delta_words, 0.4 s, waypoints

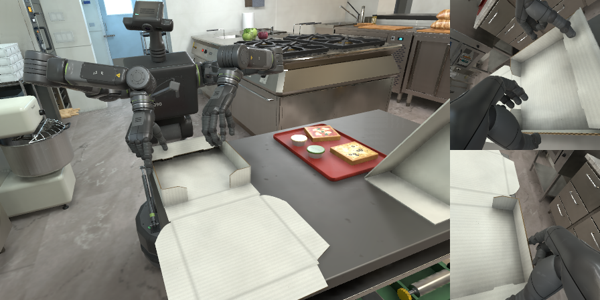R -215 375 702, 19 98 6, -20 10 -98, 69, tips 15 -11 122, 15 104 124, 6 44 74, -10 40 66, -22 39 60. L -26 328 725, 21 97 -12, 68 -6 73, 59, tips 15 -10 124, 21 -84 125, 4 -85 125, -12 -85 121, -26 -82 111. Base. Camera 1279, -3 46 89, 100 6 0

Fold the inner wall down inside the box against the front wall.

R left 2 down 6 tipnear 1 tipleft 1 close 15t496505501i500502499m500500500r500500500l500500500 L left 24 up 3 away 30 tipnear 3 ccw 17 tipleft 8 open 1t500501500i500500500m500500500r500500500l499496498 B500500500
